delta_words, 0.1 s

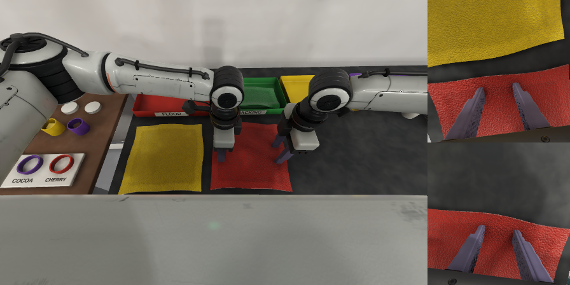R 215 452 223, 0 100 0, -3 0 -100, 50. L 25 451 229, 0 100 0, 3 0 100, 50. Base. Head 0 60. Camera 468, 0 87 50, 100 0 0

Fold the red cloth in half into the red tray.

R down 2 tipaway 0 L down 2 B500500500
